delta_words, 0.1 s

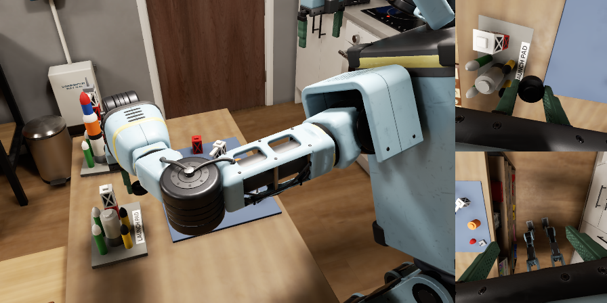R 229 424 1106, 0 100 0, 85 0 52, 110. L -246 628 751, -1 100 -1, 96 1 27, 39. Base. Camera 768, -3 58 81, 100 6 0

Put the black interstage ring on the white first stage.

R right 0 L left 39 up 16 near 29 tipaway 0 close 38 B500500500
